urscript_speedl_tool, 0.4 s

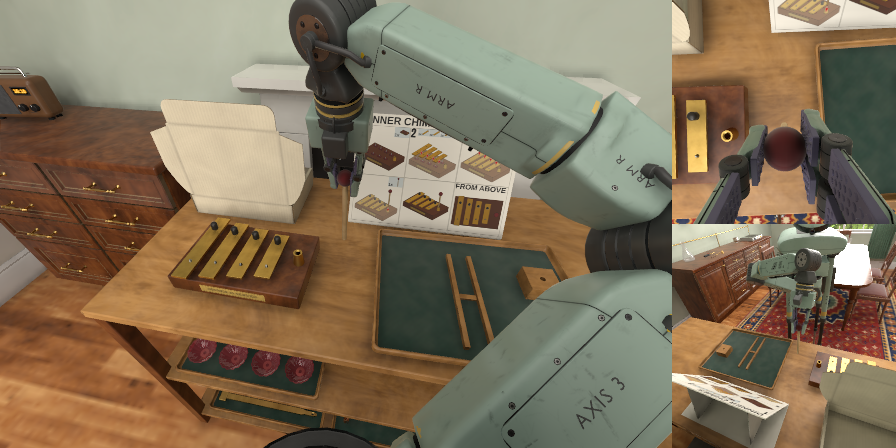R 16 264 427, 7 95 31, 97 0 -23, 25. Base. Camera 531, 0 65 76, 100 0 0

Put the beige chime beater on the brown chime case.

speedl(in_tool([-0.034, -0.199, 0.024, 0.09, -0.03, -0.30]), a=5)
rq_move(220)
set_base([0.000, 0.000, 0.000])
